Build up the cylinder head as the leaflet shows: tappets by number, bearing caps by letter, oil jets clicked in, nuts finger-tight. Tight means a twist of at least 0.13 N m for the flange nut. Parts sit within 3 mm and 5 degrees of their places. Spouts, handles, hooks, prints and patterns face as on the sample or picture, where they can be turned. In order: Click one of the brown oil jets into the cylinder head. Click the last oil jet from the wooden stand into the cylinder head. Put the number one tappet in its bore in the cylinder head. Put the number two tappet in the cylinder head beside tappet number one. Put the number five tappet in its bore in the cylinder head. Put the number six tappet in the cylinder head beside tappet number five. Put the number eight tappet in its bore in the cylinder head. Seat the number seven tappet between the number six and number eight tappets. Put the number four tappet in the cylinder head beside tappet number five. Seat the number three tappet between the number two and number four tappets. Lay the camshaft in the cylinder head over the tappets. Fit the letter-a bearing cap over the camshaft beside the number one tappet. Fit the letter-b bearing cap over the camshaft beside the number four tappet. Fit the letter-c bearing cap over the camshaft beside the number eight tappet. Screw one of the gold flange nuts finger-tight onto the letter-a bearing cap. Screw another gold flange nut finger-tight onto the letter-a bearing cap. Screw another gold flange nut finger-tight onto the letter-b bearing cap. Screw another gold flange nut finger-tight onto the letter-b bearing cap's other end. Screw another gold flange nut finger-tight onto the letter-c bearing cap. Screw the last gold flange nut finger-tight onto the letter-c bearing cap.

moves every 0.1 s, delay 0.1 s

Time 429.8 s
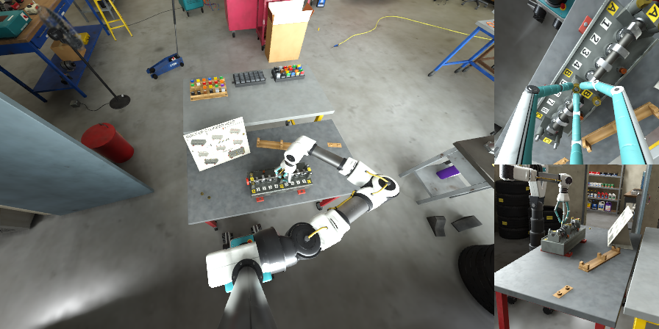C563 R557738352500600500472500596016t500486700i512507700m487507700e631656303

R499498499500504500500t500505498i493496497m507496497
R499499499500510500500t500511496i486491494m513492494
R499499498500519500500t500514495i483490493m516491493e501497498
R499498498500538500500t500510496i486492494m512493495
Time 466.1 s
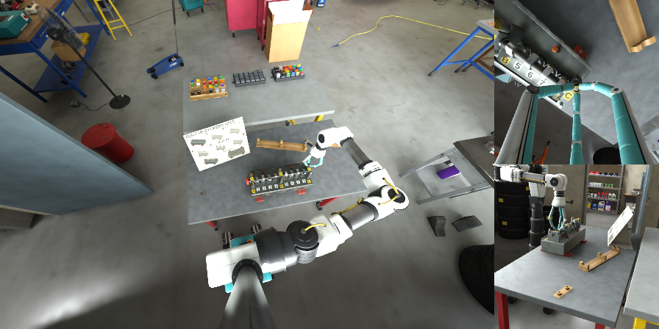C563 R601738375500600500597500525012t500488699i510506699m489507699e635658293

R499499499500575500500
R499499499500575500500
R499499499500575499500
R499499499500575499500
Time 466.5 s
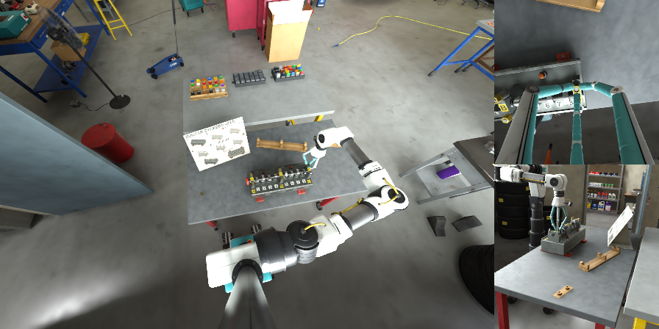C563 R601738375500600500583500444012t500488699i510506699m489507699e635658293

R499499499500575499500i481491492m517487492
R499499499501575500500
R499499499501575500500
R499499499501575500500
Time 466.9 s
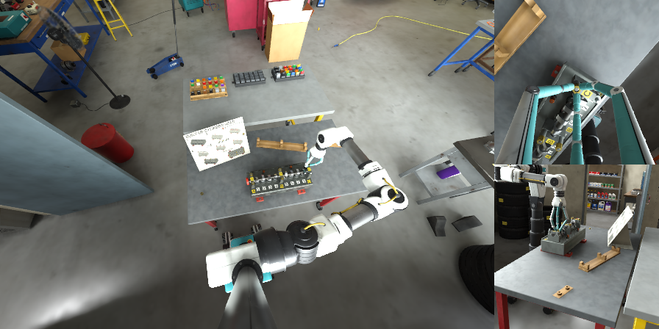C563 R601738375500600500512500401012t500488699i510506699m489507699e635658293

R498499499500576500500
R498499499500576500500
R499499499500575500500
R499499499500575500500e501498500
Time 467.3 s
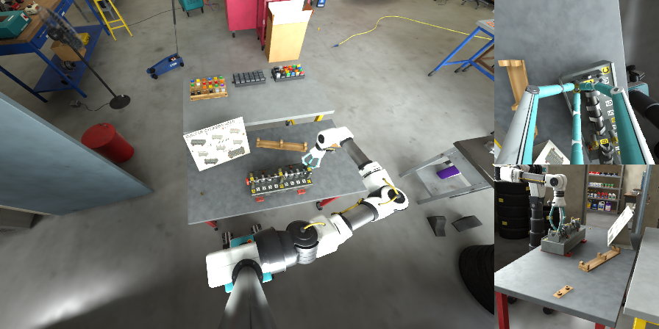C563 R601738375500600500433500426012t500488699i510506699m489507699e635658293

R499499500500575500500
R499499500500575500500
R499499500500575500500
R499499499501575500500
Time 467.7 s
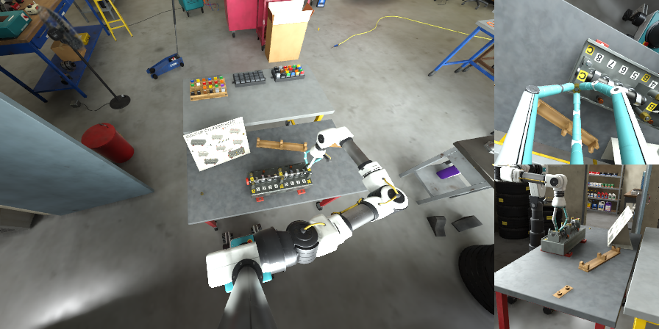C563 R601738375500600500400500502012t500488699i510506699m489506699e635658293

R499499499501572500500
R499499499501552500500
R499499500500529500500
hold
